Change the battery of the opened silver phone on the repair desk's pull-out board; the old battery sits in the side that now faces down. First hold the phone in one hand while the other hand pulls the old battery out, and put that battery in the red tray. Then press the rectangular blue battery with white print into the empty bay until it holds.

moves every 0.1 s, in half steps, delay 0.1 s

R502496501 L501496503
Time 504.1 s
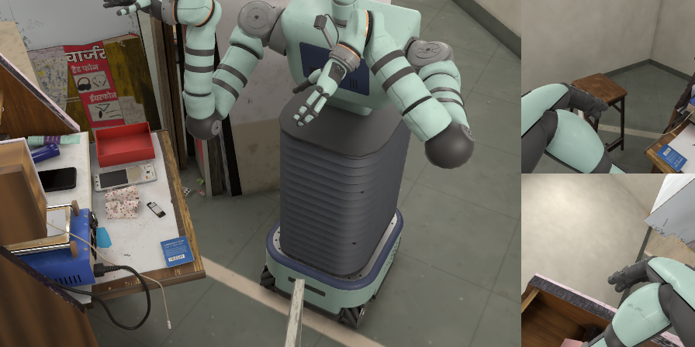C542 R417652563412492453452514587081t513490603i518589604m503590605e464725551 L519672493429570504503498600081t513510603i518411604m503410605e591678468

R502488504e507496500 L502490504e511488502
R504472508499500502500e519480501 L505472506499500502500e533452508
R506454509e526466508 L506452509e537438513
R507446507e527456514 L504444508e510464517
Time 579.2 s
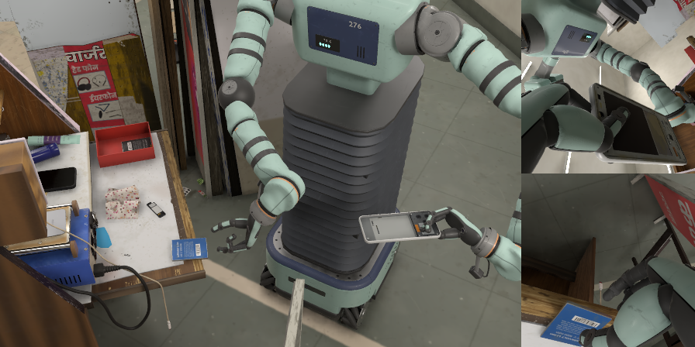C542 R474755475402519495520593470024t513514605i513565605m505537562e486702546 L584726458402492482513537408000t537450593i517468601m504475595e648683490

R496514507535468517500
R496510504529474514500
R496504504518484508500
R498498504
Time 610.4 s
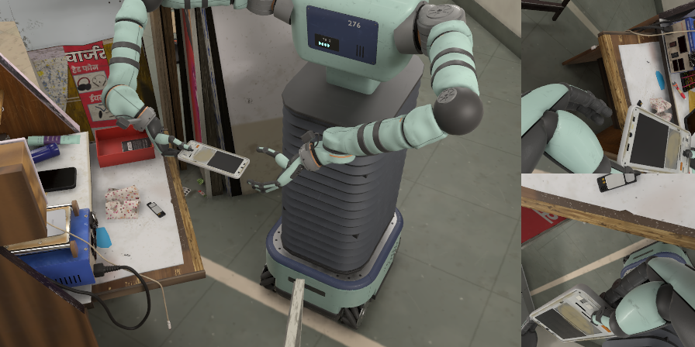C542 R456724521593500462501600503000t513535604i518542605m504544605e429659599 L497725506411504545527424559065t513500604i518422605m503421605e594663474

R503496503499504499500 L506496500
R502496511499520499500 L531500492
R502496520499536499500 L557502485
R502496523499544499500 L570502484
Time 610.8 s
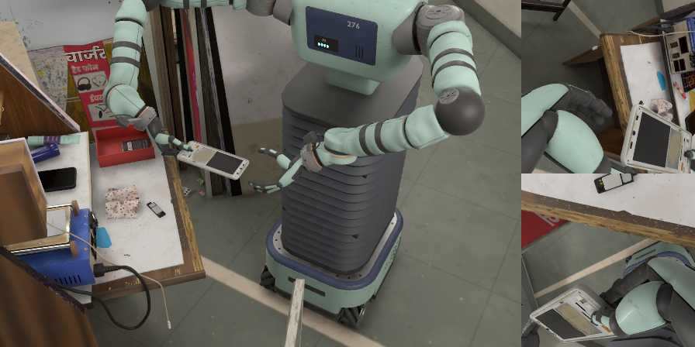C542 R455725522590499456502600502000t513535604i518542605m504544605e429659602 L499725505411504545527424559065t513500604i518422605m503421605e597663474

R502496523499546499500e501486554 L571502482
R502498520500546500500 L569504479
R502498520500546500500 L567504481
R502498520497546500500 L568502482
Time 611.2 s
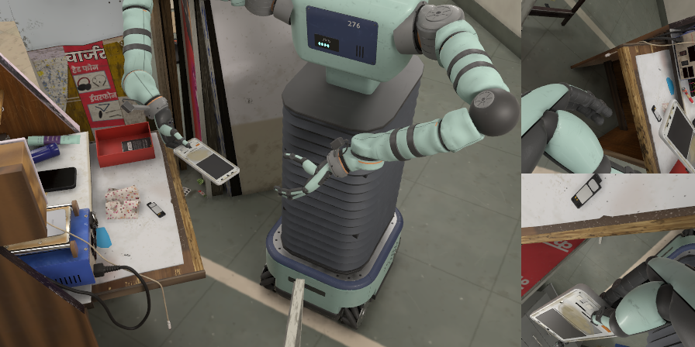C542 R455724525570499428503600501000t513535604i518542605m504544605e429655615 L514726500411504545527424559065t513500604i518422605m503421605e614664474

R502498520497546500500 L563502482
R502500520499546499500 L540500490
R504502519499546499500 L514498498
R504506519499546499500
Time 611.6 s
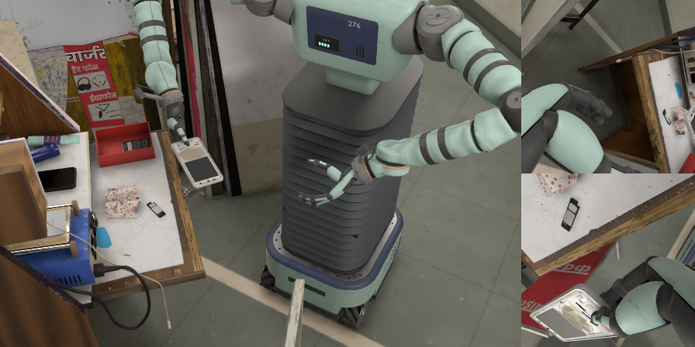C542 R454725529540498409503600499000t513535604i518542605m504543605e431656626 L527727497411504545527424559065t513500604i518422605m503421605e628665477

R501508518499546499500
R501506518497546500500
R502506517496546501500
R504508516497546500500
